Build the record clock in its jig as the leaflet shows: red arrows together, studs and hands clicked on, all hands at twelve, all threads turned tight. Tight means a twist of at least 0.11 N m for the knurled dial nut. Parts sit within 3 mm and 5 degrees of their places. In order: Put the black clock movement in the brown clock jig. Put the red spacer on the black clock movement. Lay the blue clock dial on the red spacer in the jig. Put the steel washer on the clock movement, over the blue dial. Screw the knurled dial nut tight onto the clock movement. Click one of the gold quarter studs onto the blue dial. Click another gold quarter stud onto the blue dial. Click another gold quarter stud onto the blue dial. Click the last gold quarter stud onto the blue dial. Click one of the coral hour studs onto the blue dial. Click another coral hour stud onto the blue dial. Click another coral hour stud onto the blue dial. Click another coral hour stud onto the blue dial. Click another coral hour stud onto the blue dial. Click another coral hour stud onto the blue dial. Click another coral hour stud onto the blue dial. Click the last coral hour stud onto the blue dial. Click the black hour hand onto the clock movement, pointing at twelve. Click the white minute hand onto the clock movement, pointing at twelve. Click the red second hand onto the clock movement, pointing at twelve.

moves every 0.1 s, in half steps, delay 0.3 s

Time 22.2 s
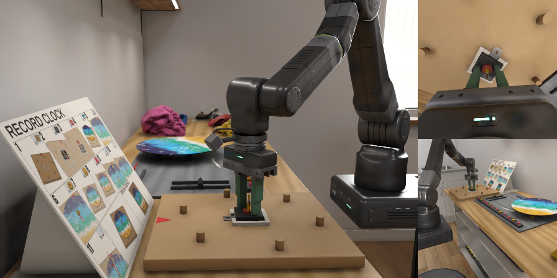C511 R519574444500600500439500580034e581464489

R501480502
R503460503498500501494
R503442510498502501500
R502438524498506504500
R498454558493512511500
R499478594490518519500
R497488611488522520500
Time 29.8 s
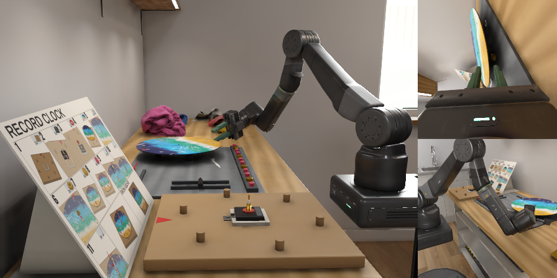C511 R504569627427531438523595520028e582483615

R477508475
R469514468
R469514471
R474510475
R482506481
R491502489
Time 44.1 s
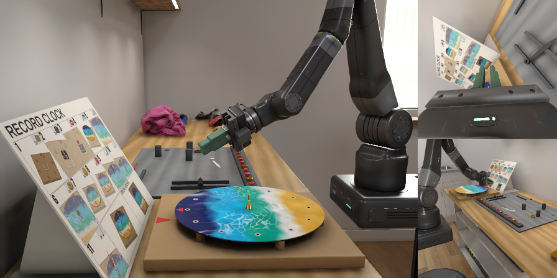C511 R492553494416544469523582552011e590447520

hold
hold
R502500499
hold
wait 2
R503498503
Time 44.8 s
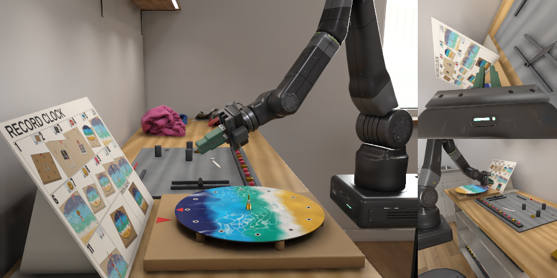C511 R492553495416544469523582553011e589447520

R503502510505500496500
R507506525510498490500
R513508541513496484500
R521510558518496478500
R530510569523494474500
R539510577524494470500
R547508580523494468500
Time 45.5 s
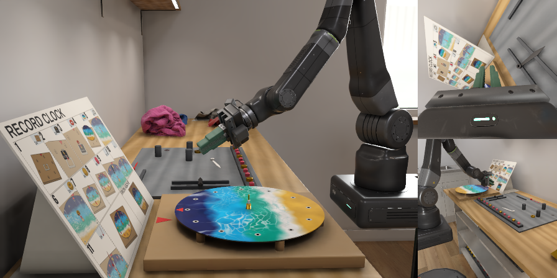C511 R494554502421554471529575560011e593445525

R550502578522492470500
R552500571517492471500
R548498559514494476500
R537498542510496481500
R522498524506498488500
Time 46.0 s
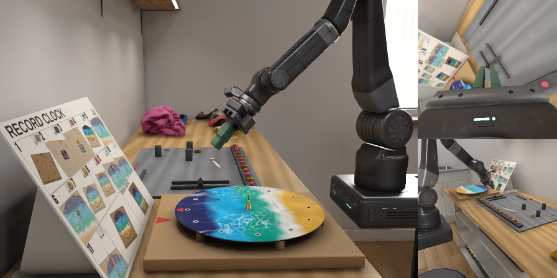C511 R505556522441579480542550576011e603441534

R509500508
hold
hold
hold
R491502518502498499519
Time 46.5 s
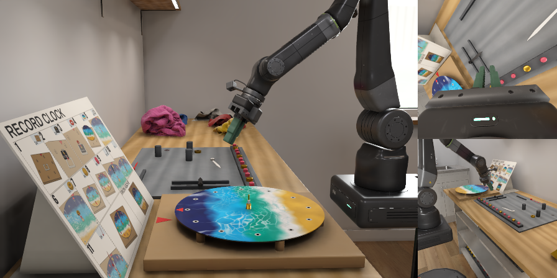C511 R512556530452586484545540580011e607440536

R479506538503498495500
R465510562505496491500
R453514579506494488500
R448516594506494485500
R444518599506494485500
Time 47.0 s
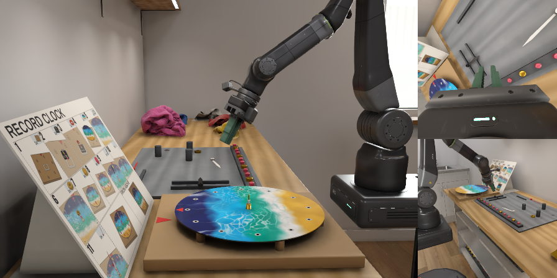C511 R509557535454588485545538581026e604441536

R444518602507494487500
R442516603509494485500
R442516603509494485500
R442518603509494485500
R444516602509494485500
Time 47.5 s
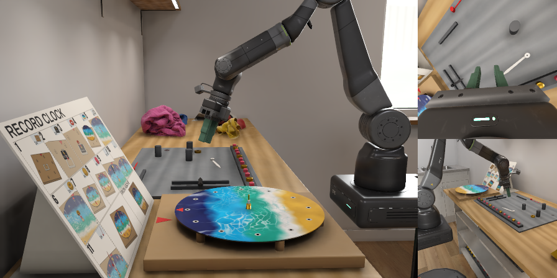C511 R493562562468594487545527585030e583448544

R444514602509494485500
R444516602507494487500
R444516602507494487500
R443516601509494485500
R444516599509494485500
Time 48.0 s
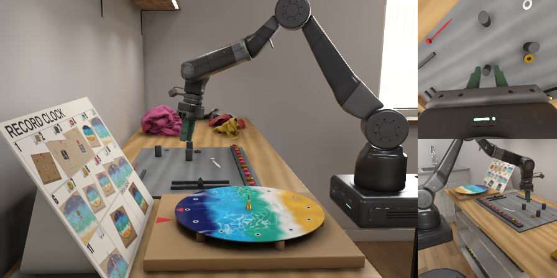C511 R477567591483598493542514590030e562463557

R448514594507494487500
R453514582508494488500
R470522552505496493500
R486526524
R496514508
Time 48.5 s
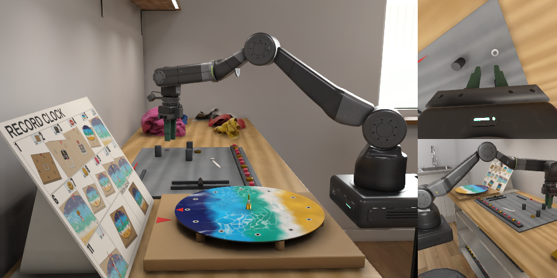C511 R461571618498600498538502593030e542489571

hold
R500498497
hold
R500502497
R502514496
R503528495
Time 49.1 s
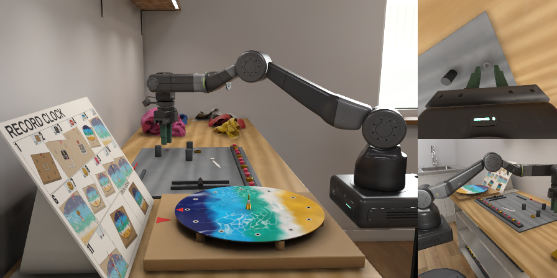C511 R458576624500600500536500593030e536502576

R505528496
R503522497
R503512497
hold
hold
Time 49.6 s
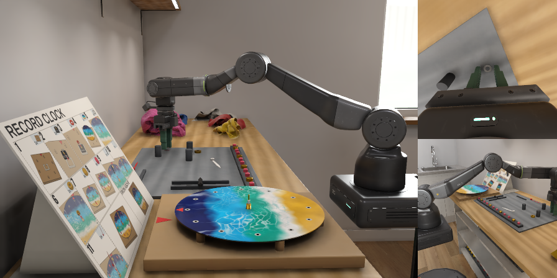C511 R458582623500600500536500593030e536504576

R502500499500500500487
hold
hold
R500502497500500500500
R500500497500500500497
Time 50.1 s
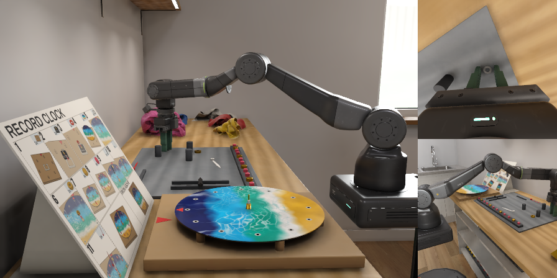C511 R458582623500600500536500593019e536504576

hold
R502500499500500500496
R502500499500500500508
hold
R503500497
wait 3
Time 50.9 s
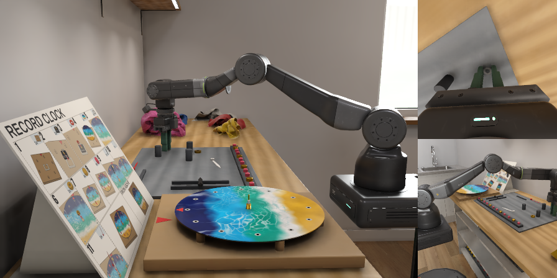C511 R458582623500600500537500593018e535504576

R503480497
R503456495
R506424485
R510408471
R520406445
R528420420
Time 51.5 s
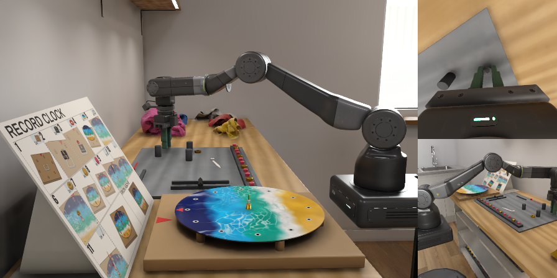C511 R458576623500600500537500593018e537500575

R535446400
R537472387
R539490383
R541496382
R541498382
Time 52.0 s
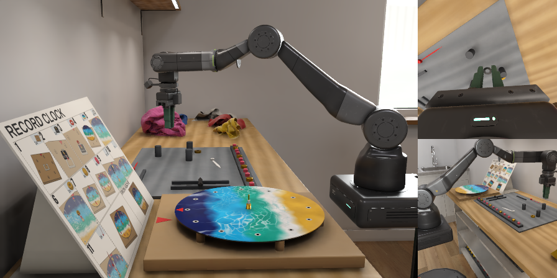C511 R465557603500600500536500593018e548477561

R541498382
R539498383
R539498383
R541498382
R541498382
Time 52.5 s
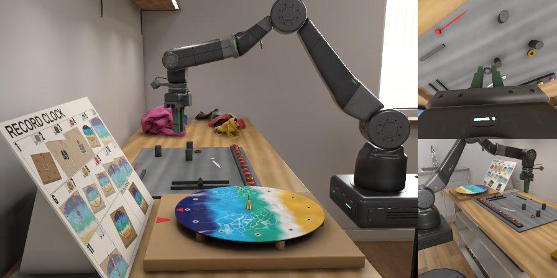C511 R475556574500600500537500593018e558465548

R540498385
R540498385
R539498383
R539498383
R540500385
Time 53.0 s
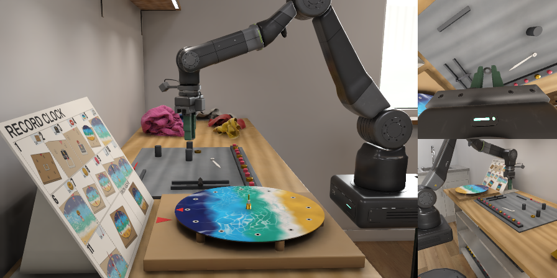C511 R486556538500600501537500593018e570455531

R540500385
R540498385
R540498385
R539500386
R539500386
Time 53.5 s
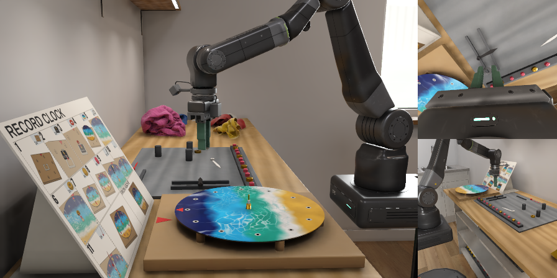C511 R496556509500600501537499593018e577453521

R540498385
R540498385
R539498386
R540500388
R538500394
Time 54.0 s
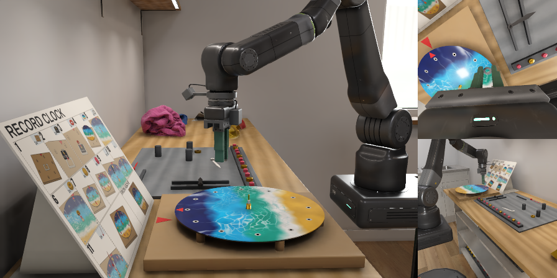C511 R507556476500600501537499593018e582454508

R532504410
R520518445
R508528481
R502520499
R501506502
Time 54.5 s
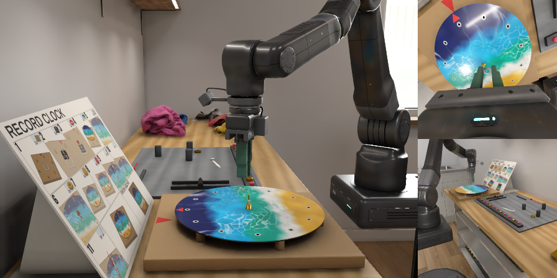C511 R518558445500600501536499593018e585459493

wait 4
R503498503
hold
R503496503
hold
hold
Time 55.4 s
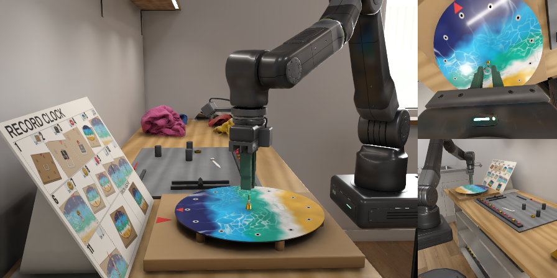C511 R518561444500600500536500593018e584460492

hold
R501512504
R499526506
R499534506
R500534503
R501526502
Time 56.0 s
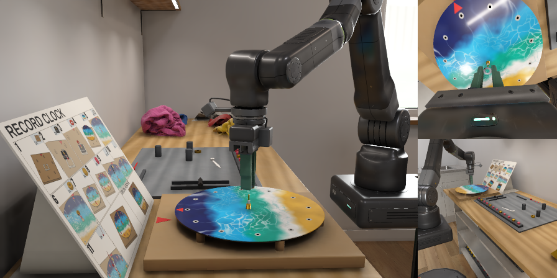C511 R518562444500600500536500593018e584460492

R501518502
R503516503
R501514502
R501508502
hold
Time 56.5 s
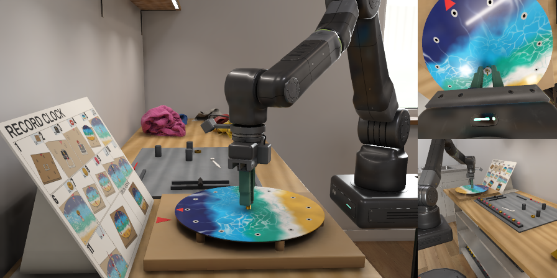C511 R518570444500600500536500593018e582462490

hold
hold
R501498502500500500512
hold
hold
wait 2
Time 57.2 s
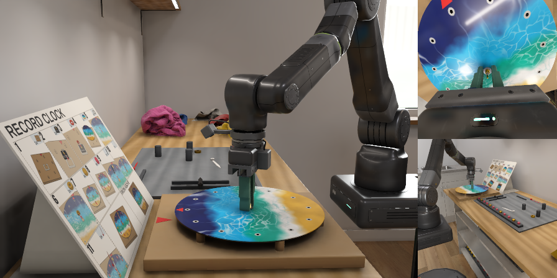C511 R518573444500600500536500593018e581463489

hold
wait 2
R504478502
R502456506500498500505
R498444520500494500500
R494444541500486500500
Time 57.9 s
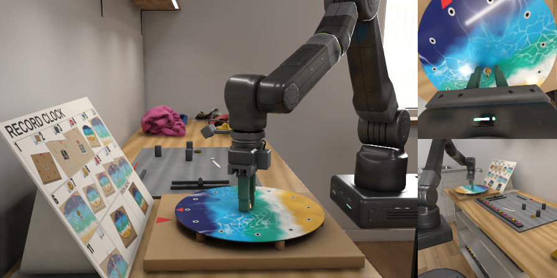C511 R518573444500600500536500593030e581463489

R490462573500468500500
R485486602500454500500
R481498616500448500500
R480500619500446500500
R482498620500446500500
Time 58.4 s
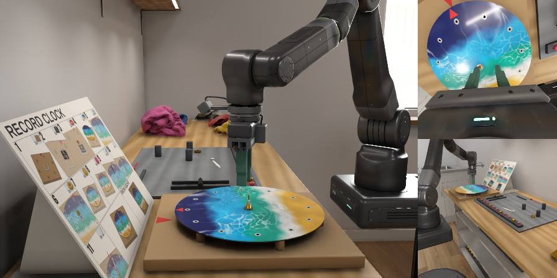C511 R516561453500600500524500597035e584457497

R482498620501448502500
R482498620501448502500
R482498620503446500500
R482498620503446500500
R482498620500448500500
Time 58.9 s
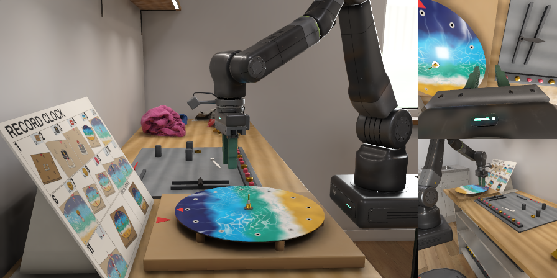C511 R510561486500600500474500596035e584452512

R480498622500448500500
R480498619501446502500
R480498619501446502500
R482498620503448500500
R480500619503448500500
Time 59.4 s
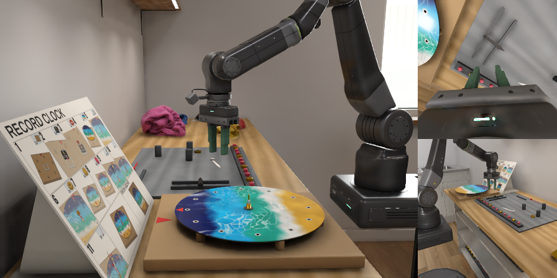C511 R505561519500600499430501571035e581450526

R480500619501446502500
R480498619500446500500
R480498619502446499500
R480498619501446502500
R482498618501448502500
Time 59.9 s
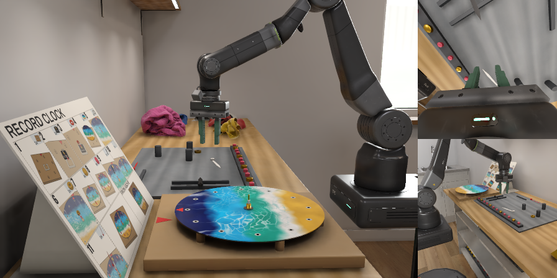C511 R499561552500600500404500528035e576452538

R482498618501448502500
R480500619503446500500
R481500616503446500500
R483500609500450500500
R486508591500460500500
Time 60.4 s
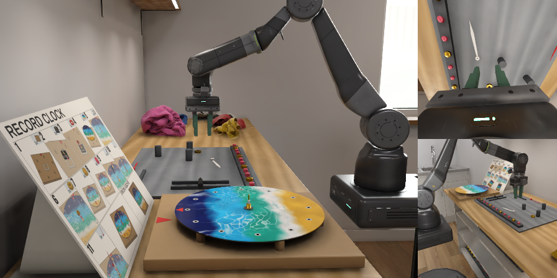C511 R492560589500600499404500472035e566459556

R492520566501470502500
R495532532501484502500
R499534508
R502522499
hold
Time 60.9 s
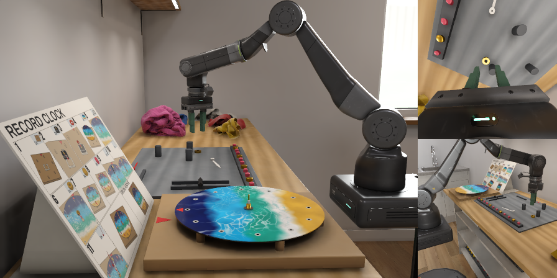C511 R488563613500600499421500439035e560467567

hold
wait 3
R502498496
R501498494
hold
hold
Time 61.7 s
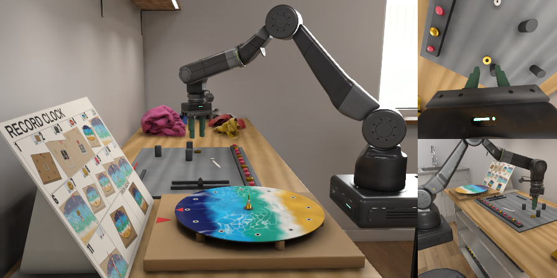C511 R488568614500600500422500438035e558469568

hold
R506516498
R509534498
R507548499
R504552499
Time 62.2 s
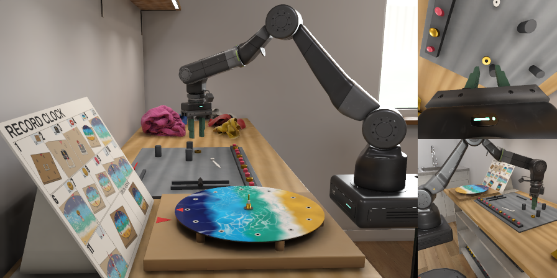C511 R488569613500600500422500438035e558469568

R502542499
R502528499
R502512499
hold
hold
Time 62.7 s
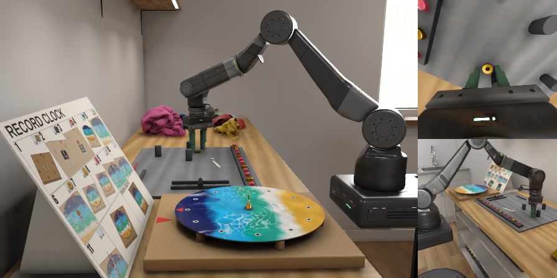C511 R489582614500600500422500438035e554474570

R500498497500498500484
hold
R503498497
hold
hold
hold
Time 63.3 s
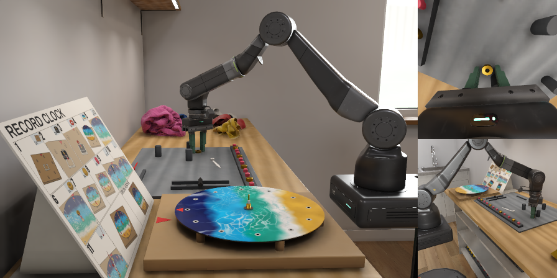C511 R488582613500600500422500437027e554474570

R502476499501500502493
R502452496
R503426485500500500504
R506410472
R511410447
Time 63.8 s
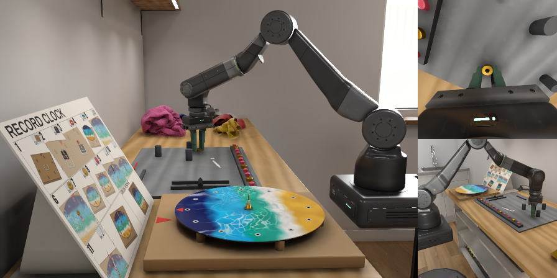C511 R489579613500600500422500437024e555473569

R517424422500496500500
R517450404500476500500
R518472395499456498500
R522488387499456498500
R522496381500464500500
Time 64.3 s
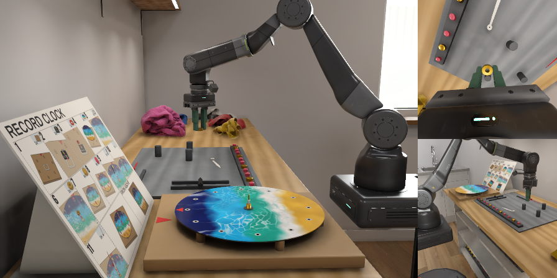C511 R491558600499600500425500434024e565461561

R523498379500468500500
R523498379500470500500
R523498379500470500500
R523498379497470500500
R523500379497470500500
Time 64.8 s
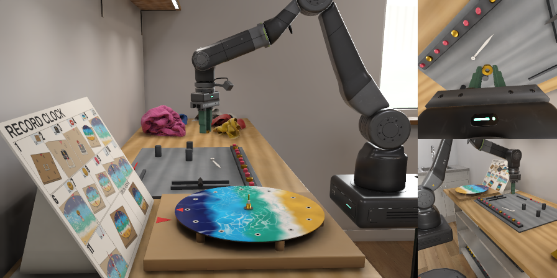C511 R496555568500600501453501411024e574453546

R522498381500470500500
R524498380500468500500
R523498379497468500500
R521500380497470500500
R522500381500470500500
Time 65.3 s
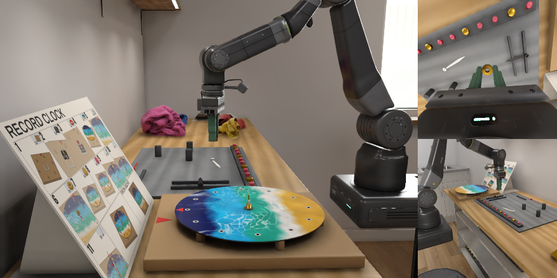C511 R503555534500600501481501402024e581449533

R522498381500470500500
R521498380497470500500
R522498381497468500500
R522498381500468500500
R521498380500470500500
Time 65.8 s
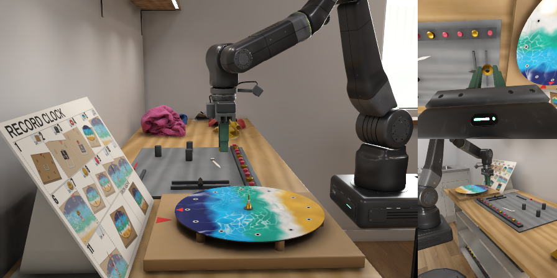C511 R509556497500600501514501401024e586449518

R521500380497470500500
R522500381497470500500
R522498384497470500500
R521500393500470500500
R518504411500474500500
